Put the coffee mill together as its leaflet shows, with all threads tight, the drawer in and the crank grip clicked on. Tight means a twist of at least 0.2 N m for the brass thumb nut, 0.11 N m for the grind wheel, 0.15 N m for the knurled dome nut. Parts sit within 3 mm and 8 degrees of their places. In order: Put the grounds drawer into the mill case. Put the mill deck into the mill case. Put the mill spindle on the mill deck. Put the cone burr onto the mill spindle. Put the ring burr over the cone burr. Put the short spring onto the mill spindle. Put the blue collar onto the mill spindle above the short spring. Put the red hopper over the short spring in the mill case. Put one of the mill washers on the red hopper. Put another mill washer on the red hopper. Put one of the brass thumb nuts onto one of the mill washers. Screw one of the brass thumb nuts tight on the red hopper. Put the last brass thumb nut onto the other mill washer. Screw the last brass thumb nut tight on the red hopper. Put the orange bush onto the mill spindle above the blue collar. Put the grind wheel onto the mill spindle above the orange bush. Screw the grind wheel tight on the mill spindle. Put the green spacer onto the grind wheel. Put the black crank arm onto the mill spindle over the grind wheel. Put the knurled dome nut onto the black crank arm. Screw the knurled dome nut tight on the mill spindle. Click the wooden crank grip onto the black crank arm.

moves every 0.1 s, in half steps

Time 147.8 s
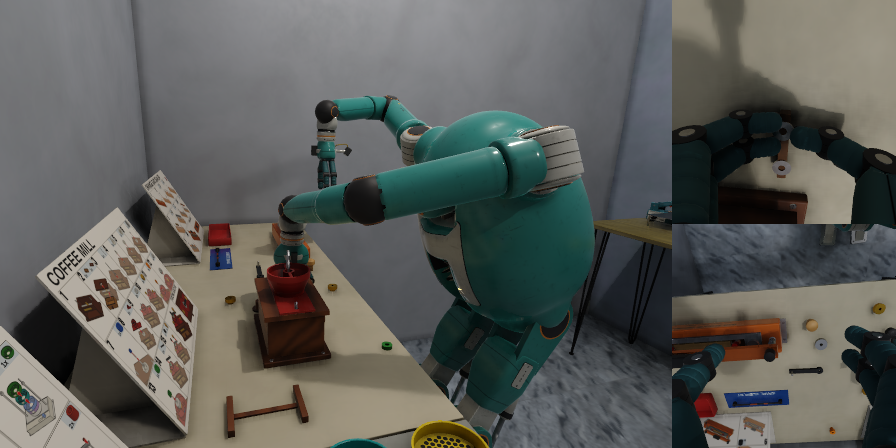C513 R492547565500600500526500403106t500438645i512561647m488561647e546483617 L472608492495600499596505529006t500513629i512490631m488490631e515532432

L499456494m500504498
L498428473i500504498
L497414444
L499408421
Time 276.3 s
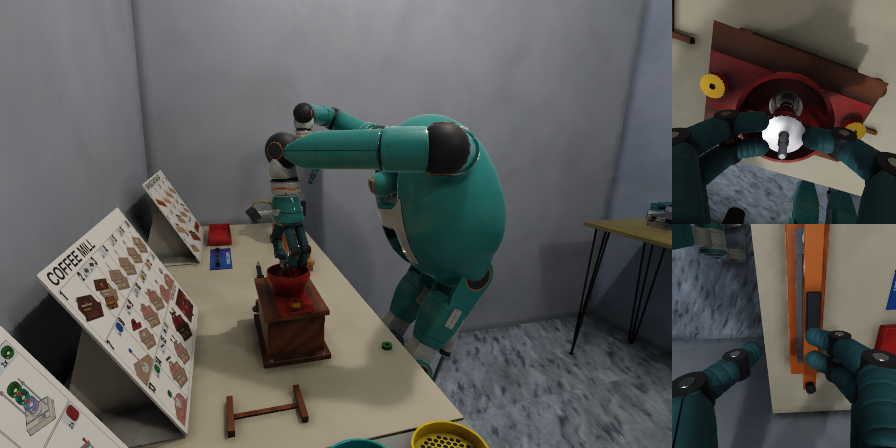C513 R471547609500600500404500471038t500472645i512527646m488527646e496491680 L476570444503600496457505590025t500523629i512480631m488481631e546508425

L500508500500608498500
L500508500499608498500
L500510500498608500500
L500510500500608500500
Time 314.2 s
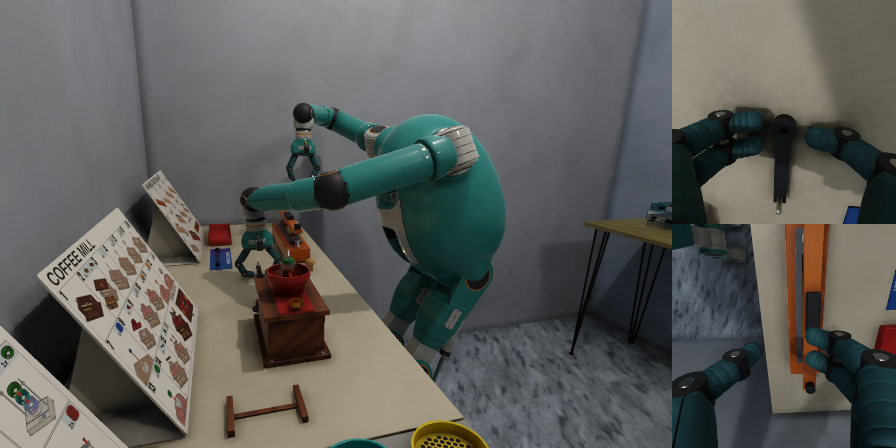C513 R471547609500600500404500471038t500472645i512527646m488527646e496491680 L445610529506600502403506475032t500525629i512476631m488476631e499536480

hold
Lt500500501
hold
Lt500495501i500505500m500505500
hold
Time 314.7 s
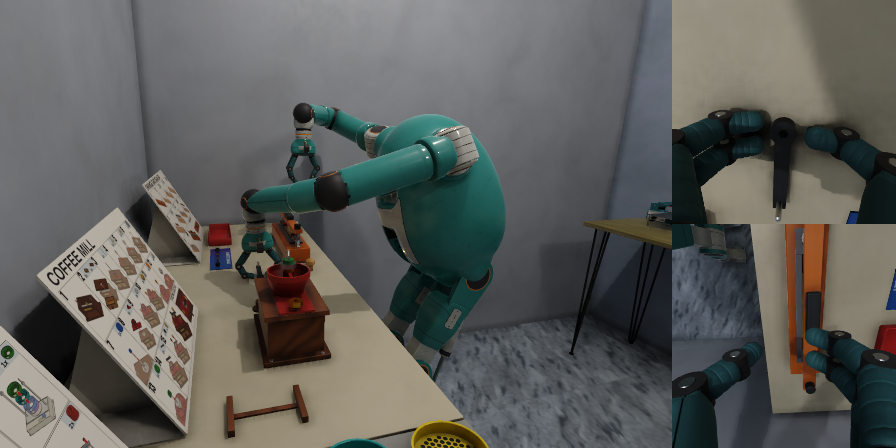C513 R471547609500600500404500471038t500472645i512527646m488527646e496491680 L445610529505600502403505475030t500524629i512477631m488477631e499536480

Li500505500m500506500
Lt500498501i500505500m500506500
Lt500498501i500505500m500506500
Lt500498500i500505499m500506499
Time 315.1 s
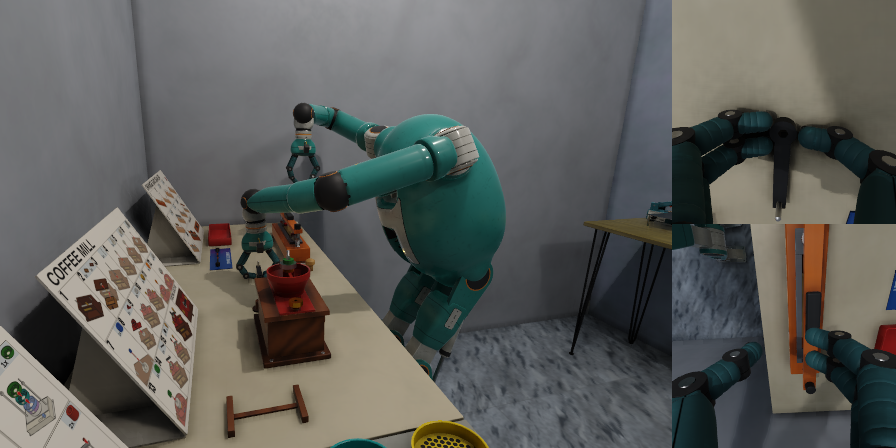C513 R471547609500600500404500471038t500472645i512527646m488527646e496491680 L445610529505600502403505475018t500520629i512484631m488484631e499536480

Lt500497500i500505500m500506500
Lt500501500i500505500m500501500
Lt500499499i500501499m500501499
Lt500494497i500504497m500505497
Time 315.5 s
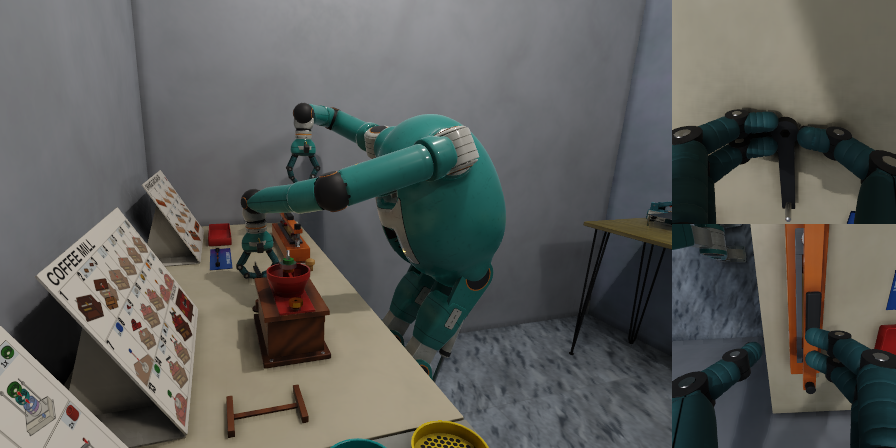C513 R471547609500600500404500471038t500472645i512527646m488527646e496491680 L445611529505600502403506475015t500519629i512487631m488488631e499536480

Lt500489495i500507495m500509495
L500502500t500488494i500509495m500509495
L500498500t500487494i500511495m500510495
L500474498
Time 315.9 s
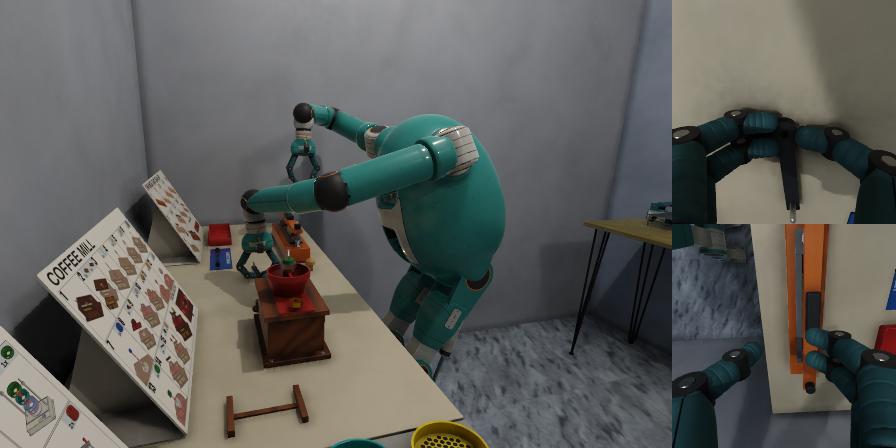C513 R471547609500600500404500471038t500472645i512527646m488527646e496491680 L445611528505600502403506475012t500518629i512487630m488489630e499536480

L503444495500496500500
L508414485500488500500i500512494
L512398474500480500500
L515390464500474500500i500513493m500507496
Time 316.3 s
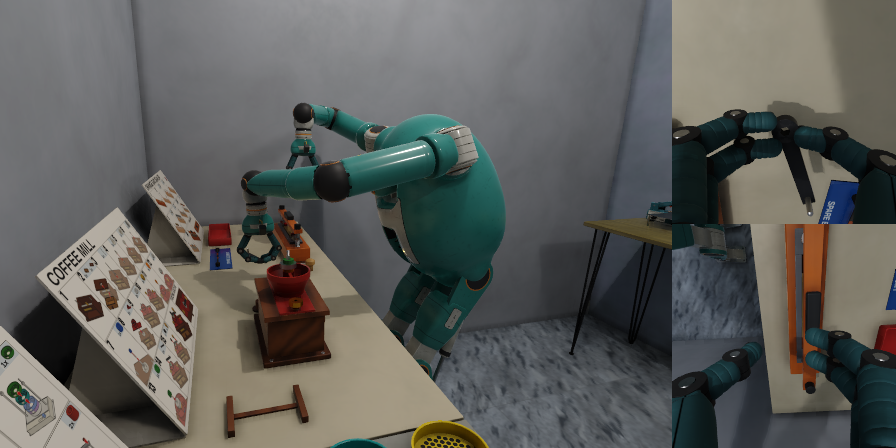C513 R471547609500600500404500471038t500472645i512527646m488527646e496491680 L447594525505600502406505467011t500517629i512486631m488491630e499528473

L518388461500472500500
L520388460500472498500
L520390460500472498500
L517394463500472498500
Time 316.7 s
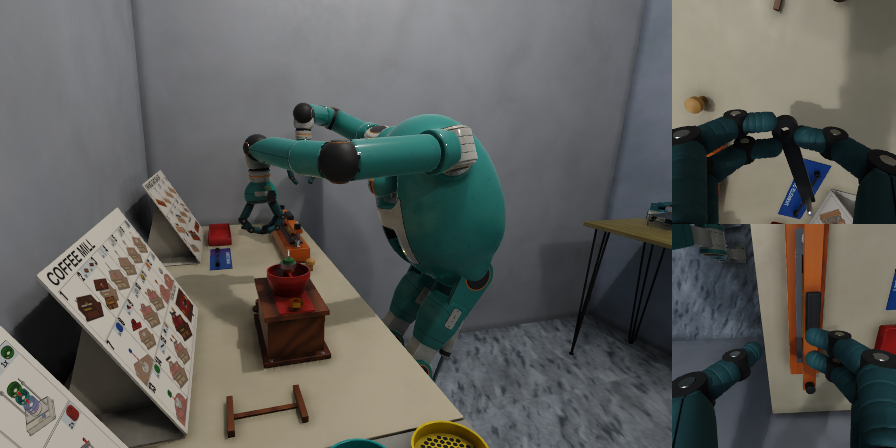C513 R471547609500600500404500471038t500472645i512527646m488527646e496491680 L451569516504600503415505448011t500517629i512486631m488492630e502516462

L516402467500474498500
L513424472500480500500t500489493i500512493m500505497
L509450482500488500500t500491494i500511494m500504498
L504476491500494498500t500492495i500510495m500503499
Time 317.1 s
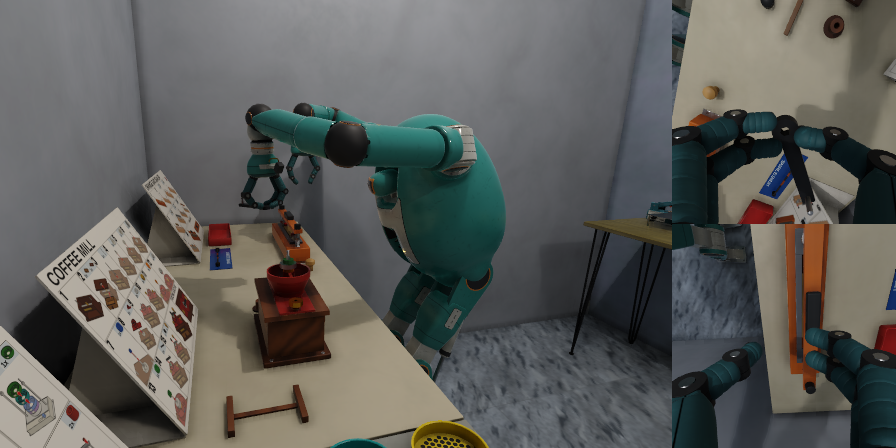C513 R471547609500600500404500471038t500472645i512527646m488527646e496491680 L454553510503600504424505435011t500517629i512486631m488491630e505507457

Li500510494
hold
hold
hold
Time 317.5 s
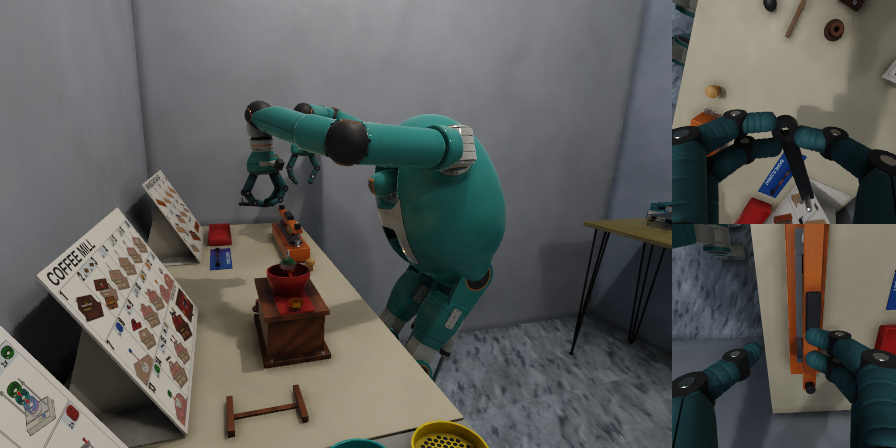C513 R471547609500600500404500471038t500472645i512527646m488527646e496491680 L454552510504600504424506435011t500517629i512486631m488491630e505507457

B500503500
B500507500
B500511500
B500516500
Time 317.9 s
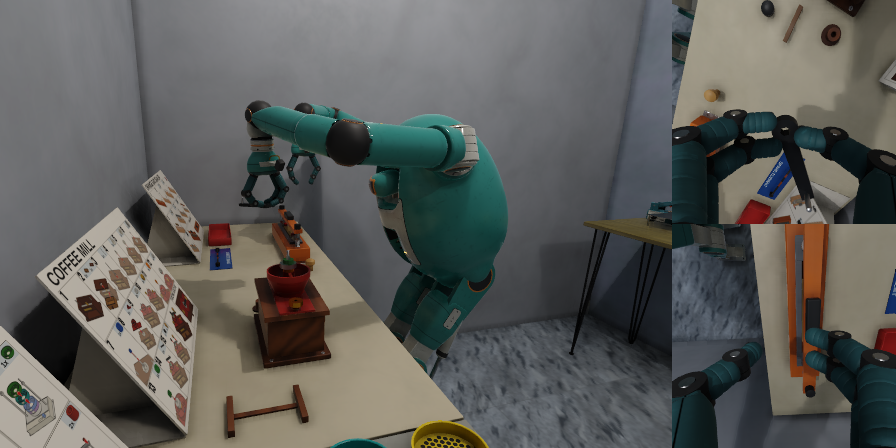C513 R472547606500600500404500471038t500472645i512527646m488527646e497491677 L455552507504600504424506435011t500517629i512486631m488491630e506507455

B500521500
B500525500
B500528500
B500531500
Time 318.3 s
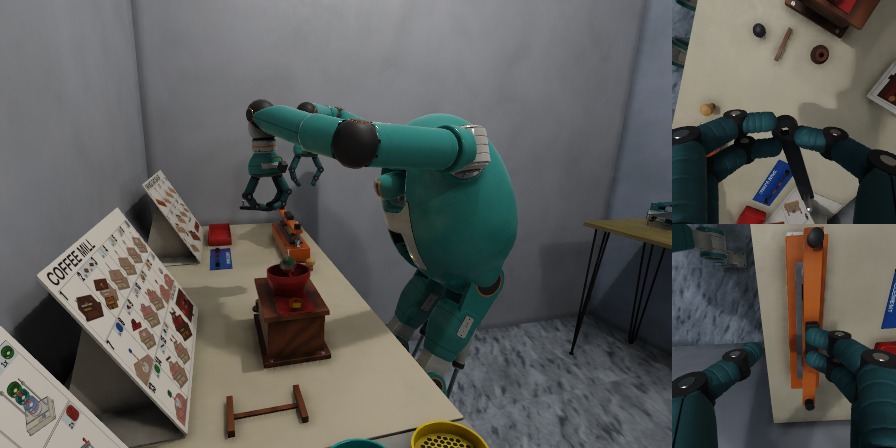C513 R475547595500600500404500471038t500472645i512527646m488527646e500491667 L458552496504600504424506435011t500517629i512486631m488491630e509507445

B500533500
B500535500
B500536500
B500537499
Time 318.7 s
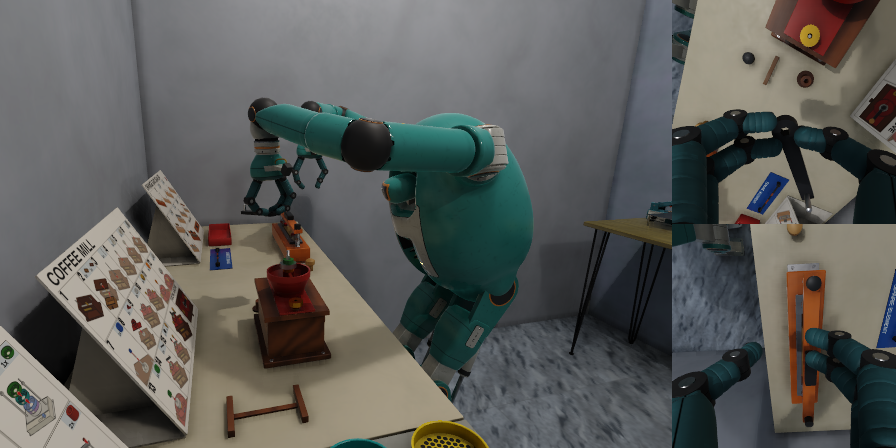C513 R479547580500600500404500471038t500472645i512527646m488527646e504491653 L462552481504600504424506435011t500517629i512486631m488491630e513507430

B500537499
Li500511494m500502500 B500537500
B500536500
B500533500
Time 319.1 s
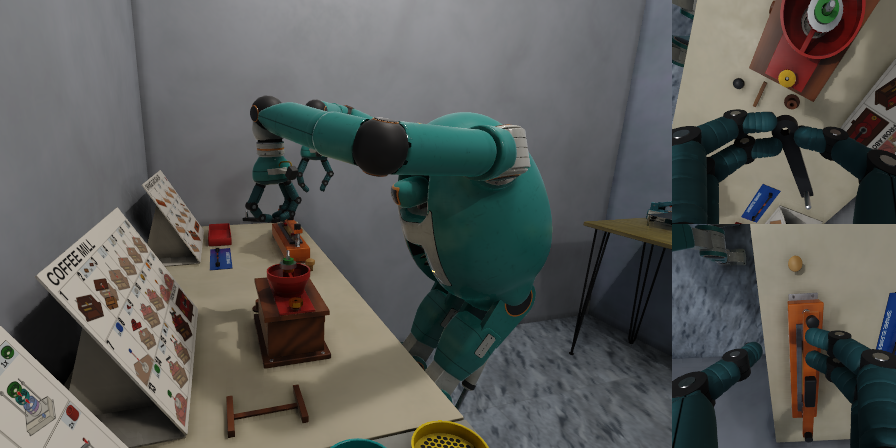C513 R484547565500600500404500471038t500472645i512527646m488527646e509491637 L467552466504600504424506435011t500517629i512486631m488492631e518507415

B500531500
Lt500491494i500511493m500502498 B500528500
B500525500
B500521500
